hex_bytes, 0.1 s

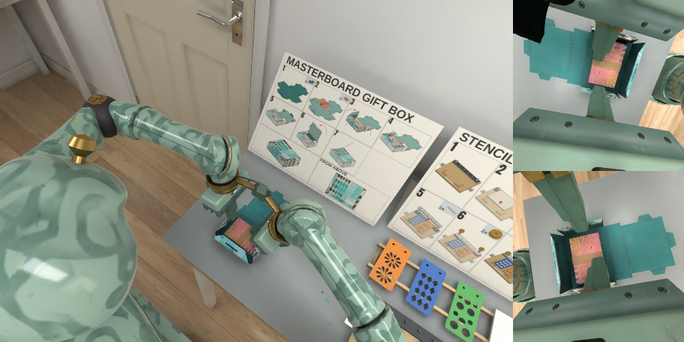R 40 718 324, -40 87 31, 59 -1 81, 0. L -20 689 354, 13 99 -11, -59 -1 -81, 0. Base. Camera 748, 5 82 58, 100 -6 0

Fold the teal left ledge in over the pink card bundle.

800800800800800800FFF81D7FD8388008157F3FFF800800800
